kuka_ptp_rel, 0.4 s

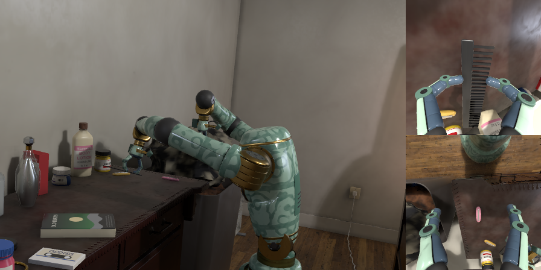R joints 112 47 -62 123 116 -115 -7, 331 -135 136, 0 0 -100, 0 100 0, 83, tips 0 -50 96, 0 49 97. L joints 121 1 -111 60 -80 95 124, 527 19 40, 9 33 -94, 33 88 34, 26, tips 0 20 85, 0 -17 85. Torso joints 150. Camera -210 1467 457, 31 -94 -16, -94 -33 9

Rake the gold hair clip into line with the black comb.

L: PTP_REL {A1 -3.23, A2 -1.98, A3 -1.05, A4 -1.78, A5 -1.34, A6 -2.26, A7 0.90}
L: GRIP(11.3)
